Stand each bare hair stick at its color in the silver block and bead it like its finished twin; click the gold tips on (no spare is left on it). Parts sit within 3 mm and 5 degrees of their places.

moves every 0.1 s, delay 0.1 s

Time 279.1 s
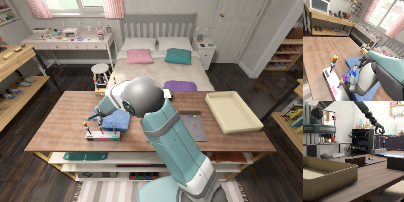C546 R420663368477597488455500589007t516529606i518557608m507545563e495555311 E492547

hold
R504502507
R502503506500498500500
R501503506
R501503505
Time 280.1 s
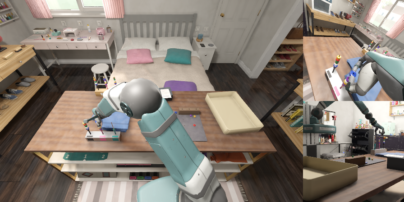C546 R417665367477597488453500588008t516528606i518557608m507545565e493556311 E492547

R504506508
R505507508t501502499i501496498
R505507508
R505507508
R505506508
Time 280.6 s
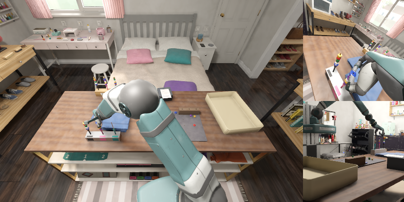C546 R417668367477596488453500588007t517528606i519557608m507545565e492558313 E492547

R505506508
R505507508
hold
R504503509
hold
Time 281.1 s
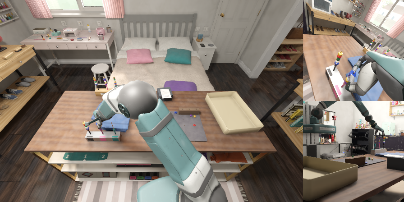C546 R417670367477597488453500588007t517528606i519557608m507545565e491559313 E492547

hold
hold
hold
R506500507t500501499i500498499
R506498507t499500500i500499500
R505498508t500498500i500502500
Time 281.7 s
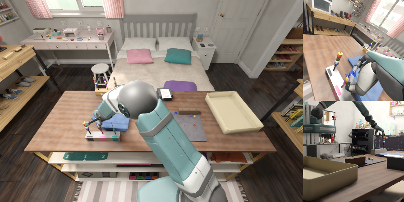C546 R417670367477597488453500588008t517528606i518558608m507545565e491559313 E492547

R505496508t500495501i500504499
R506485508t500492501i499511499m500499502
R511474508t500493500i499511499m500499505
R529476510499502500500t500500499i499507500m500500506
R546485513499505500500t500504499m499500506
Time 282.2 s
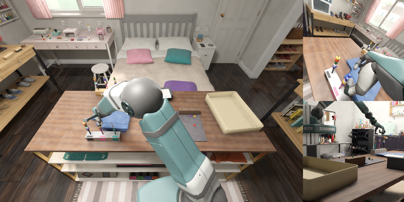C546 R422660368477597488455500589021t517520607i518569607m507544569e497553310 E492547

R556494515499507501500m499500505
R559500514499508500500
R560505514499509500500
R560508515499509500500
R560512514500509500500
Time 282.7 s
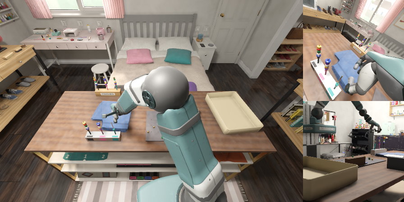C546 R449660372475596492470500595016t517525606i517569608m506543574e509545309 E492547

R560515513500510500500
R559518513499510500500
R558520513499511500500
R558520513500511500500
R558520512500511499500
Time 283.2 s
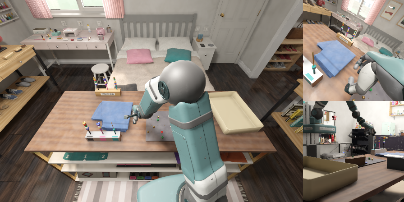C546 R478669376473596497489500599016t517525606i517569608m506543574e517545313 E492547

R558520511500511499500
R557520510500512500500
R557520510500513500500
R556520510500513500500
R556520510500513499500
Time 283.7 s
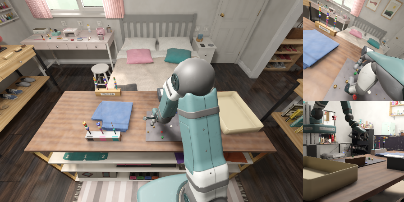C546 R506678380473596503512500599016t517525606i517569608m506543574e527549322 E492547

R555520509500513499500
R555520509500513499500
R554521508500513499500
R553521508500513499500
R553520509500513499500
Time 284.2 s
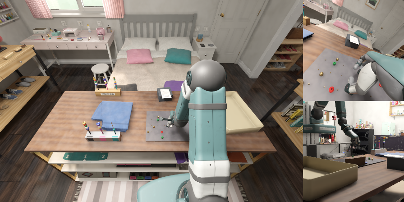C546 R535689383475596509535500594016t517525606i517569608m506543574e540556331 E492547

R552520508500513499500
R551520508500513499500
R551520509500512499500
R550520509500512499500
R548520508500511499500
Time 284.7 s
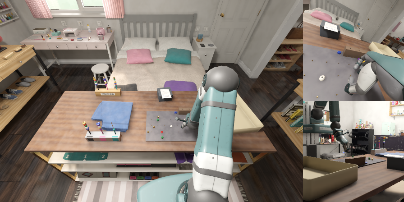C546 R563699387478596514556500583016t517525606i517569608m506543574e556566337 E492547

R544518508500510499500
R534515507500508499500
R524511506500506499500
R513507505500504499500
R505505504
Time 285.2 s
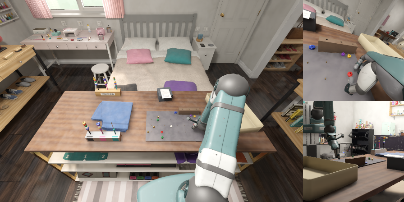C546 R581705389480596517566500575016t517525606i517569608m506543574e565572338 E492547

hold
hold
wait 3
R494501505
R493501506
hold
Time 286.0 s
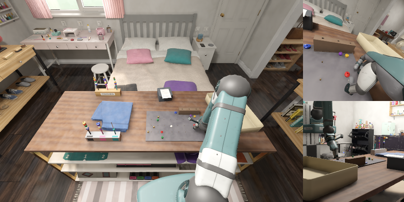C546 R583705389481597517566500575016t517525606i517569608m506543574e567573338 E492547

hold
R494502504
hold
R492506506
R489513509499499500500
R488516510
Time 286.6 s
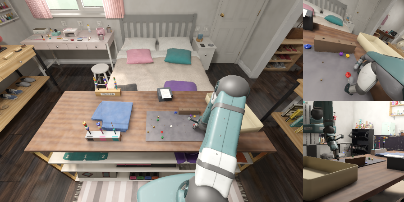C546 R582707390480597517566500575016t517525606i517569608m506543574e566575340 E492547

R491515507500499499500
R493512504
R494509504
hold
hold
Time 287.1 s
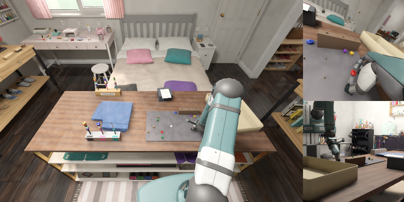C546 R581712391480597517565500576017t517525606i517569608m506543574e567579342 E492547

R495503504t501503500i500495500
hold
hold
Rt501503500i501495500
R494503504t500503500i500495500
Rt500503500
